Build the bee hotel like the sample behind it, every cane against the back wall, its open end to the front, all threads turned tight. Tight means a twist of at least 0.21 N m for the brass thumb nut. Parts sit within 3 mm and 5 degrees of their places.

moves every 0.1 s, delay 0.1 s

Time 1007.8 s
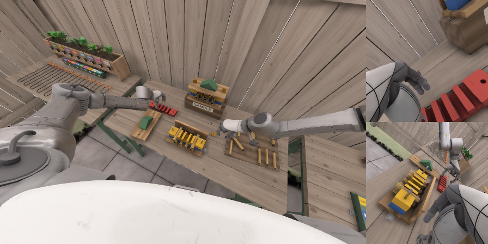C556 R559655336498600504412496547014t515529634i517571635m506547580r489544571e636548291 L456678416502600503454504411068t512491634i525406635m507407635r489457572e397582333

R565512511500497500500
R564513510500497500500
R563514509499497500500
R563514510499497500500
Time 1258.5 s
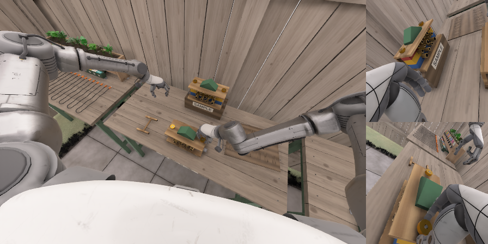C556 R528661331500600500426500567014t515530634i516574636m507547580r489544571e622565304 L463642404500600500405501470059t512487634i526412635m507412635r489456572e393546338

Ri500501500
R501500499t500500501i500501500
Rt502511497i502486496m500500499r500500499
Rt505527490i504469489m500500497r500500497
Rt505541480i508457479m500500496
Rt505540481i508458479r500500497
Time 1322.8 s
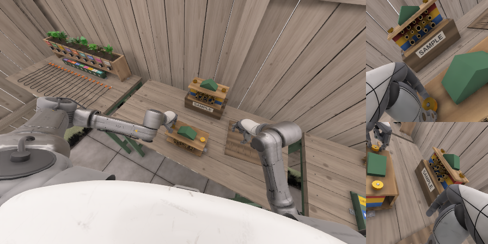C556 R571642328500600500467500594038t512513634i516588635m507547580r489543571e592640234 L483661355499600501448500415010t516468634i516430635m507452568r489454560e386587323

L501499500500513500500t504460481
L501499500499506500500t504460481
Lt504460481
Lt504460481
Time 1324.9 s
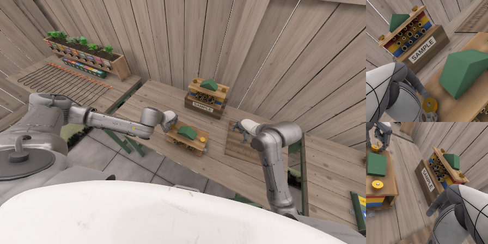C556 R571642328500600500467500594038t512513634i516588635m507547580r489543571e592640234 L483661355500600500437500422015t515470633i516427635m507451568r489454560e383583323

Lm500502508r500501506
Lt500501500i501499500m500502508r500501506
Li500501500m500500503r500501506
Lt500499501i500502500m500500502r500501505
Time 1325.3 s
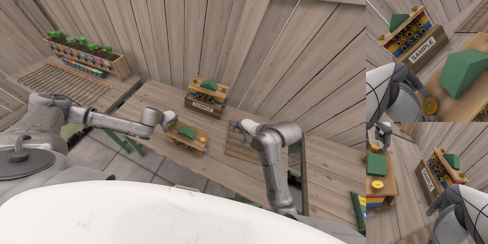C556 R571642328500600500467500594038t512513634i516588635m507547580r489543571e592640234 L483661355500600500437500422022t514476633i516422635m507453575r489455566e383583323

Li500502500m500500502
Lm500501503
Lm500500502
Lm500499502
hold
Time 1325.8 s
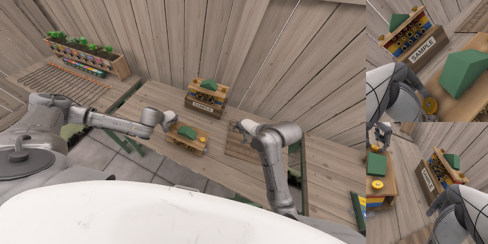C556 R571642328500600500467500594038t512513634i516588635m507547580r489543571e592640234 L483661355500600500437500422020t514475634i516424635m507454578r489456571e383583323

Lm500499502
hold
hold
hold
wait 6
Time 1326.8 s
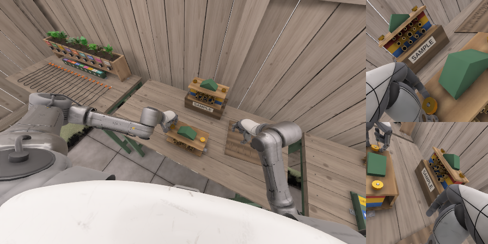C556 R571642328500600500467500594038t512513634i516588635m507547580r489543571e592640234 L483661355500600500437500422020t514475634i516424635m507453580r489456571e383583323

hold
hold
hold
hold
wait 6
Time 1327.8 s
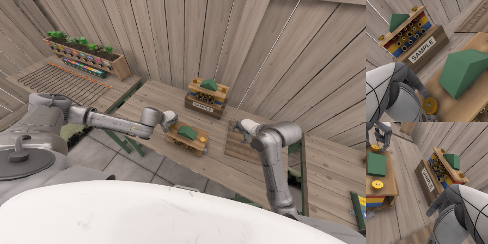C556 R571642328500600500467500594038t512513634i516588635m507547580r489543571e592640234 L483661355500600500437500422020t514475634i516424635m507453580r489456571e383583323

hold
hold
hold
hold
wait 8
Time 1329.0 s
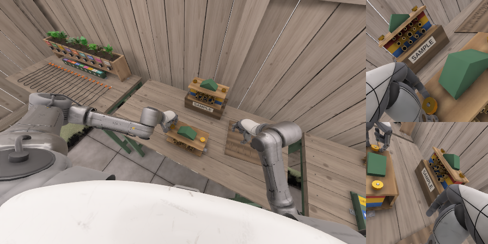C556 R571642328500600500467500594038t512513634i516588635m507547580r489543571e592640234 L483661355500600500437500422020t514475634i516424635m507453580r489456571e383583323

hold
hold
hold
hold
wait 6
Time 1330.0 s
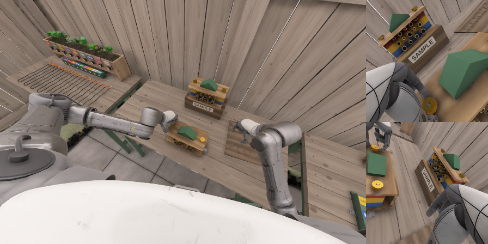C556 R571642328500600500467500594038t512513634i516588635m507547580r489543571e592640234 L483661355500600500437500422020t514475634i516424635m507453580r489456571e383583323

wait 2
L500500499500502500500
L500501499500503500500
L500503499
L500504498
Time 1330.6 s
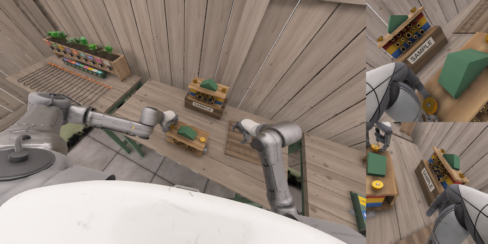C556 R571642328500600500467500594038t512513634i516588635m507547580r489543571e592640234 L483661355500600500435500424020t514475634i516424635m507453580r489456571e383583323

hold
hold
hold
Lt500499499
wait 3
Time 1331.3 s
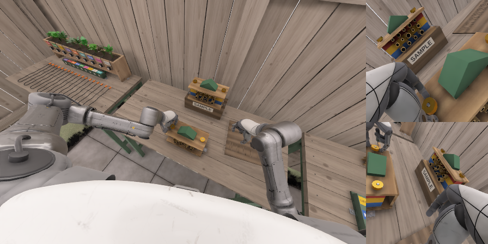C556 R571642328500600500467500594038t512513634i516588635m507547580r489543571e592640234 L483661355500600500435500424019t515474634i516425635m507453580r489456571e383583323

Lt500500501
hold
Lt500496499i501505499m500500499
Lt501489498i502512498m500500496r500500497
R497500500500499500500t500501500i500498500 Lt501490498
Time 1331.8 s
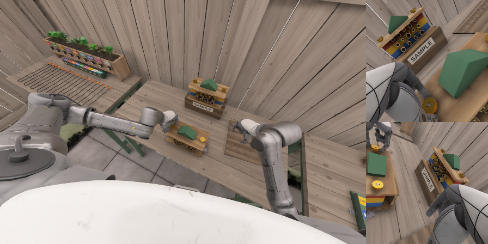C556 R571642328500600500467500594038t512513634i516588635m507547580r489543571e592640234 L483661355500600500435500424018t515473634i516425635m507453580r489456571e383583323

R486503500500497500500t500503500i500496500 Lt500493499i501508499m500500496r500500497
R473507501500494499500t501513499i501486499m500500497r500501498 Lt500495499i500505499m500500497r500500497
R462510503500491499500t500501500i500498500m499500500r500500501 Lt500497500i500503500m500500497r500500497
R456511504500489500500t500501500i500499500m500500501r500500501 Lt500499500i500502500m500500497r500500497
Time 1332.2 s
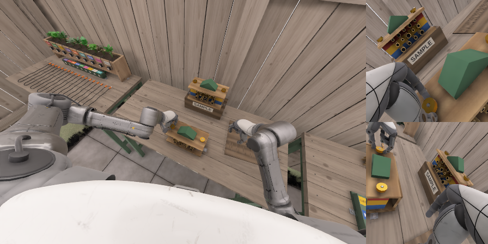C556 R565644329500600500463500593032t513517634i516583635m507547580r489543571e590640235 L483661355500600500435500424014t515470634i517428635m507453575r489456567e383583323

R453511504500489501500t500501500i500497500m500500502r500500501 Li500501500r500499498
R453511504500489501500t501511498i501486498m500500498r500501498 Lt499500500i499500500m499500500r500499500
R453511503500489500500t500500499i500499500m500499500r500501500e480504512 Lt500501500m500500502r500500502
R455511503500489500500t500500501i499501500m500500501r500500501 Li500499500m500500503r500501503
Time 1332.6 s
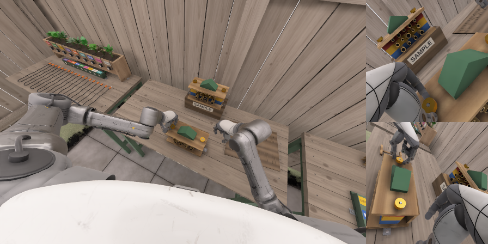C556 R546649331501600500449501586024t514522634i517577635m507547580r489544571e584642240 L483661355500600500435500424014t515471634i517428635m507453573r489455564e383583323

R460509503501491501500t500500501i499504501m500500502 Lm500500503r500501503
R469507503501492501500t501509499i501490499m500500499r500500499e497499512 Lm500500503
R483504501t500501500i500499500m500501500r500499500e503498509 L500503499t500502500r500500502
Rt500506499i500495499m500500499 Lm500500502
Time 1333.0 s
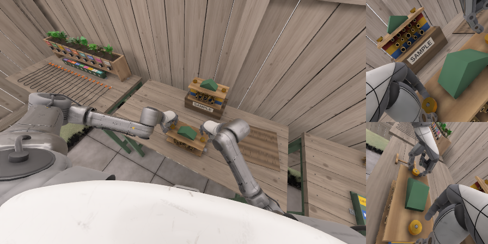C556 R530653332501600500438500578021t514525634i517576635m507547580r489544571e578643244 L483661355500600500435500424015t515471634i517427635m507453576r489456568e384583323

Rt499497501i499505501m500500501r500500501
Lr500500501
R501501499
R501508499499500501500t500499500i500501500 Li500498501m500500501
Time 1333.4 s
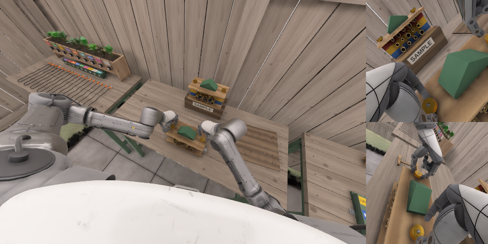C556 R528653333501600500437500577019t514526634i516576636m507547580r489543572e579642245 L483661355500600500435500424015t515472633i517428634m507453578r489456569e383583323

R501514498
R501517498
R501516499
R500510499
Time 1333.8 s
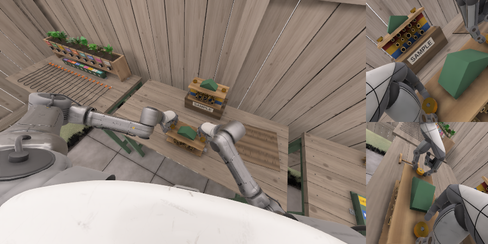C556 R528658332500600499437500577021t514525634i516577636m507547580r489544572e579643243 L483661355500600500435500424015t515472633i517428635m507453578r489456570e383583323

hold
hold
Rt501503500i500498500
Rt501505500i500495500
Rt501505500
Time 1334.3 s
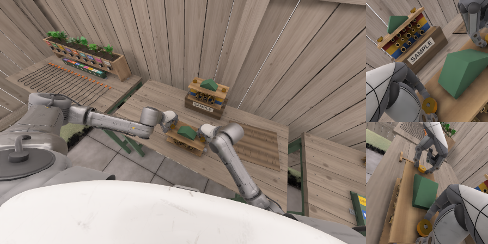C556 R528661332500600500437500577020t514525634i516576635m507547580r489544572e579643241 L483661355500600500435500424015t515472633i517428635m507453578r489456570e383583323

Rt501505500i500494500
Rt501504500i500494500
Ri500494500
Rt500508498i501489497m500500499r500500499
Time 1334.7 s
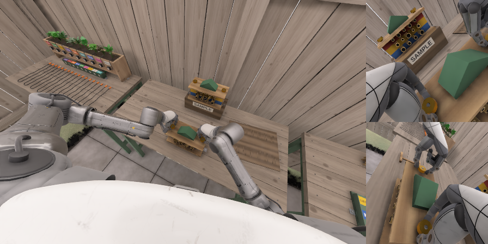C556 R528661332500600500437500577013t515531634i516572636m507547580r489544572e579643242 L483661355500600500435500424015t515472633i517428635m507453578r489456570e384583323

Rt502525491i504474490m500500497r500500497
Rt505539482i508461480m500500496
Rt505542479i508459478r500500497
Rt505542479i508458478m500500497r500500497
Rt505541480m500500497r500500497
R501500499500500500500t505541480i508458478m500500497r500500497
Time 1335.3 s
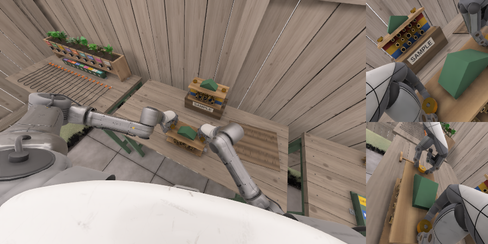C556 R528661332500600500437500578009t516533634i517570635m507547576r489544568e579643241 L483661355500600500435500424015t515472633i517428635m507453578r489456570e383583323

Rt505540480m500500497r500500497
Rt505540480m500500497r500501497
R500500500500502500500t505540480m500500497r500501497
R500500500500509500500t504540480m500500497r500501497e494501498
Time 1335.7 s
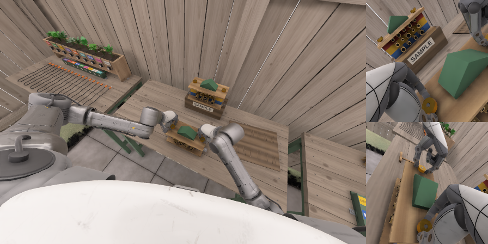C556 R528661332499600500437500578009t516534634i516571635m507547572r489544564e579643241 L483661355500600500435500424016t515472633i517428635m507453578r489456570e384583323

R500500499500516500500t505540480m500500497r500501498e495501496
R500500499500520500500t505540480m500501498r500501498e495501496
R500500499500521500500t505540480m500501498r500502499e495501497
R500500499500521500500t505541480e493502499
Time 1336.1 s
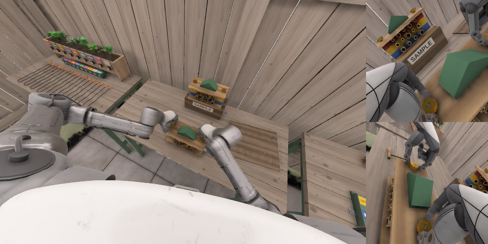C556 R528661332499600500453500588009t516533634i518570635m507547569r489545561e577644239 L483661355500600500435500424016t515472633i517428635m507453578r489456570e383583323

R500500499500520499500t505541480m500501499e496501501
R501499500500513499500t505541479
Rt505541479
Rt505541480
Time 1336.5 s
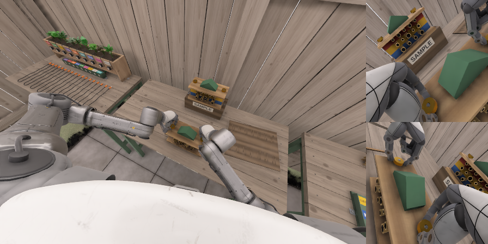C556 R528661332500600500476500597010t516533634i518570635m507549567r489547560e576644239 L483661355500600500435500424016t515472633i517428635m507453578r489456570e384583323

Rt505542479i506459479
R501500499500503500500t505542479e500500501
R501500499500508500500t505542479e500500503
R501500499500514500500t506542479e499500504
R501500499500517500500t506542479e498500506
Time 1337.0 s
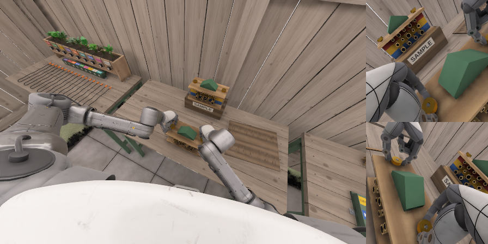C556 R528661332500600500480500598010t516533634i518570635m507549567r489547560e577644239 L483661355500600500435500424016t515472633i517428635m507453578r489456570e384583323

R501500500500518500500t506542479e498499508
R501499500500517500500t506542479e497499509
R501499500500516500500t506542479e497499509
R500500499500511500500t506542479
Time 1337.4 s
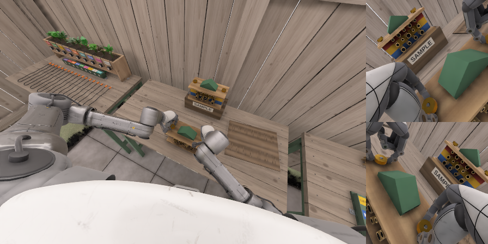C556 R528661333499600500502500600011t516533634i519570635m507549567r489547560e577643242 L483661355500600500435500424016t515472633i517428635m507453578r489456570e384583324

Rt506542479
Rt507542479
Rt507542479
Rt507542479
Rt507542479
R500500500t507542479
Rt507542479
Rt507542479
Rt507542479
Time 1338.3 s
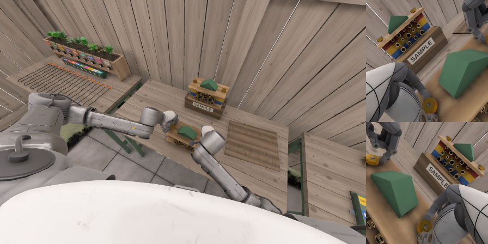C556 R528661333499600500510500599011t516532634i519570635m507549567r489547560e576643243 L483661355500600500435500424016t515473633i517428635m507453578r489456570e383583324

Rt507542479
Rt507541481i505460480
Rt503521493i501480493
Rt500499500i500500501
R500500500i500501500
Ri500501500
Rt500501499i500501499
Rt500500499i500502500
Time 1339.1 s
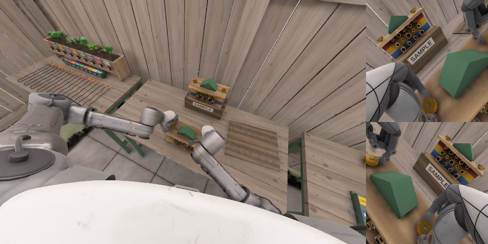C556 R528661333499600500512500599015t515529634i519571635m507549567r489547560e576643243 L483661355500600500435500424016t515473633i517428635m507453578r489456570e384583323

Rt500497499i500506500m500500501r500499501
Rt499495500i498508500m500499506r500498505
Ri497509500m500498508r500497507
Rt500498500i497507500m500498508r500497507
Rt500501500m500500506r500499506
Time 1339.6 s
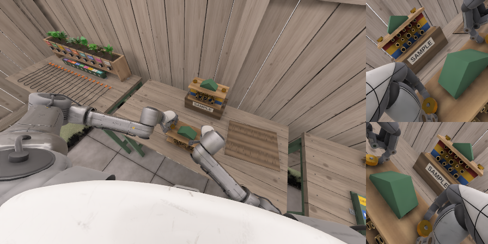C556 R528661333499600500512500599022t514525634i517578635m507547572r489545565e575643243 L483661355500600500435500424016t515473633i517428635m507453578r489456570e384583323

Rm500500505
hold
Ri499500500r500500501
Ri499499501
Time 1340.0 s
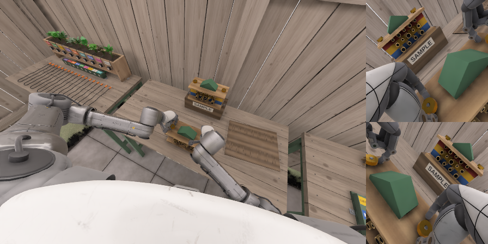C556 R528661333499600500512500599022t515526634i516582635m507547580r489544571e575643243 L483661355500600500435500424016t515473633i517428635m507453578r489456570e384583323

hold
Ri500498500
hold
R501496499i501498500 L500499498
R501487499i501498500e504498511 L500490498
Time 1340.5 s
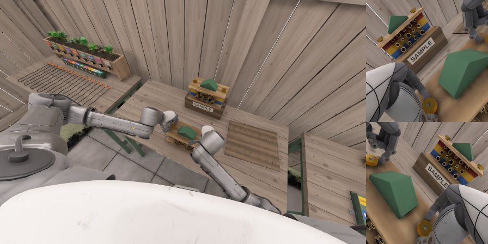C556 R528661333499600500512500599022t515526634i515580635m507547580r489544571e575643243 L483661355500600500435500424016t515473633i517428635m507453578r489456570e384583323

R502476499t500499500i501496500e507496517 L499478500
R506467497t500504499i501494499e506495519 L496466502t500501501m500500501r500500501
R515465494t500505499i501494499 L489465507t499503501i499497500
R526472490t500502500i500498500 L479471513t499504501i499496500m500500502r500500502
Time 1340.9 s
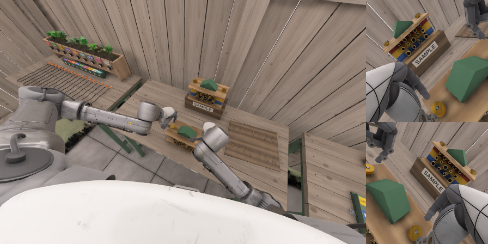C556 R529651332499600500512500599018t515527633i517576635m507547580r489544571e577642247 L482651356500600500435500424018t515473634i517426635m507453579r489456570e382577324

R534480488t499495501i499504501 L472479519r500500501
R538485487t498492501i499506501 L469484522t499504500i500496500
R540487487t499494500 L468486523t500501500i500499500
R540488487t499495500i500505500 L468486523t499504500i500496500e486470491
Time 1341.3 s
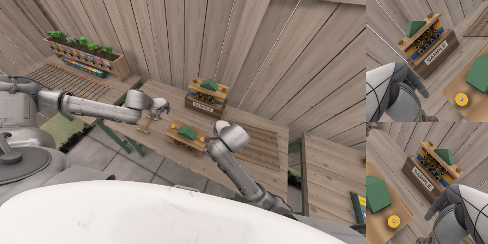C556 R543642328499600500512500599023t514523634i516578636m507547580r489544571e584641246 L470643364500600500435500424024t514478635i516421636m507453581r489456571e374565321

R537488488t500499500i500501500 L470487521t500501500i500499500
R532490489t499497500i500503499 L474489518t499504500i500496500
R523492492t500497500i500502500 L481492512
R511496495e511496498 L491495506
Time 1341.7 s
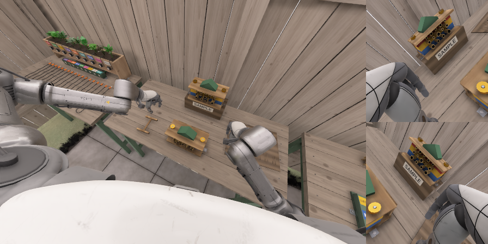C556 R558638323499600500512500599028t514520634i516582635m507547580r489544571e594639239 L458639373500600500435500424028t513480635i516418636m507453581r489456571e369554318

R503499498e506497501
Re502499502
hold
L499504494503501498500
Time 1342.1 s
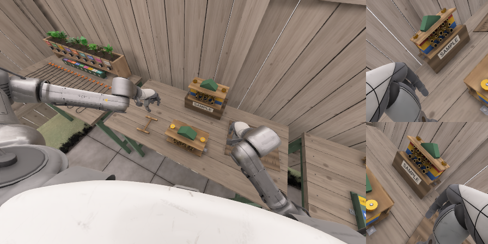C556 R559638323499600500512500599031t513518634i516583636m507547580r489544571e597637238 L457638374500600500435500424031t513482635i516416636m507453581r489456571e368552317

L497513484506503495500
L495522475509504492500e483532471
L494528470511505490500e480541461
L493531467512505488500e481550451
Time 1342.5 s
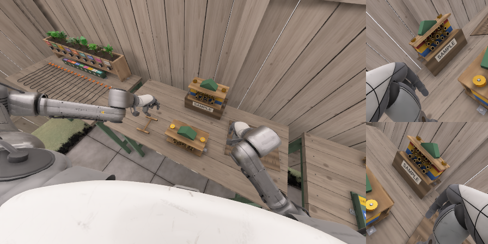C556 R559637323499600500512500599031t513518634i516583636m507547580r489544571e597638238 L455644368508599509433512427031t513482635i516416636m507453581r489456571e364559310

L493532467512505488500e484559440
L494531467512506488500e491567430
L494531468511506488500e501574419
L493531470510505489500
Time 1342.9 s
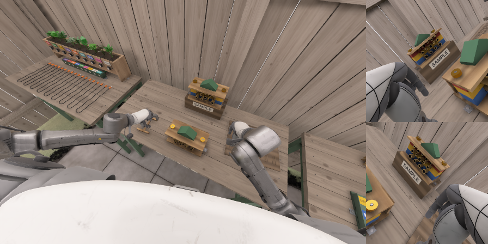C556 R559638323499600500512500599031t513518634i516583636m507547580r489544571e597638238 L454656356525594524431535437031t513482635i516416636m507453581r489456571e358581287

L492527475508503491500
L494516484505501494500
L498506494
hold
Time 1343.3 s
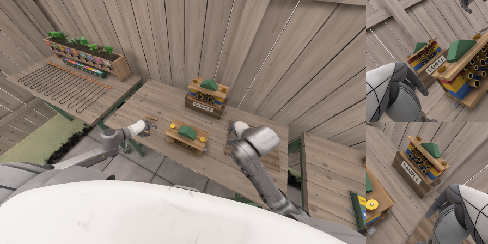C556 R559638323499600500512500599031t513518634i516583636m507547580r489544571e597638239 L452665349536588531433548443031t513482635i516416636m507453581r489456571e364606258

hold
hold
hold
L501498497
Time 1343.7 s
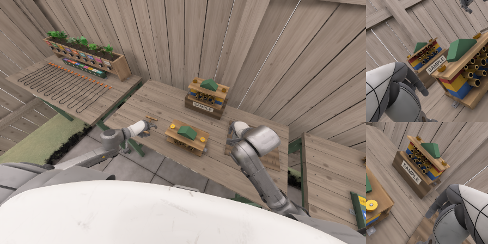C556 R559638323499600500512500599031t513518634i516583636m507547580r489544571e597638239 L452665348536588531433548443031t513482635i516416636m507453581r489456571e364606257

hold
hold
L500498500
L495491502
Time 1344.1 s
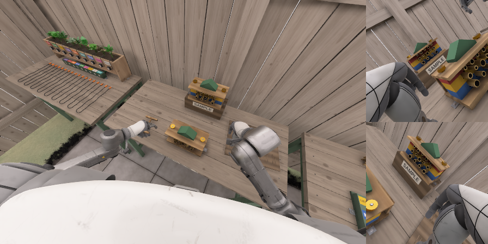C556 R559638323499600500512500599031t513518634i516583636m507547580r489544571e597638239 L452665348536588531433548443031t513482635i516416636m507453581r489456571e364606257

L489482505
L483474507
L480468509
L478465511
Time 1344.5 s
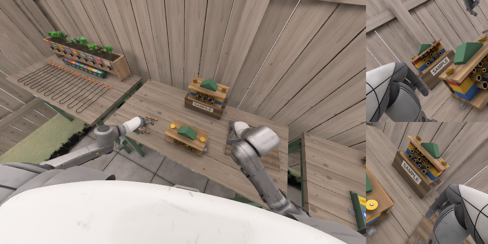C556 R559638323499600500512500599031t513518634i516583636m507547580r489544571e597638239 L446657351536588531433548443031t513482635i516416636m507453581r489456571e360600258

L478466511
L482471509
L486477507
L492487503
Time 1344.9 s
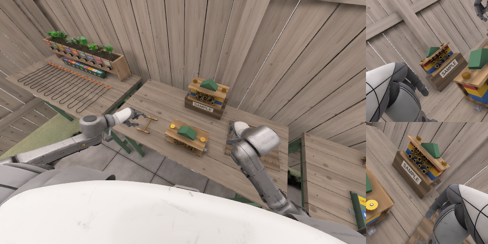C556 R559638323499600500512500599031t513518634i516583636m507547580r489544571e597638239 L438644355536588531433548443031t513482635i516416636m507453581r489456571e354588261

L498495500
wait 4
L500499499
hold
hold
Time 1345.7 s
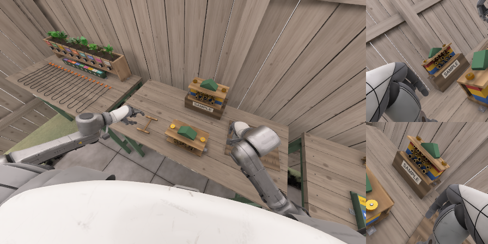C556 R559638323499600500512500599031t513518634i516583636m507547580r489544571e597638239 L436642356536588531433548443031t513482635i516416636m507453581r489456571e353585261

L501500499
hold
L501499499
hold
hold
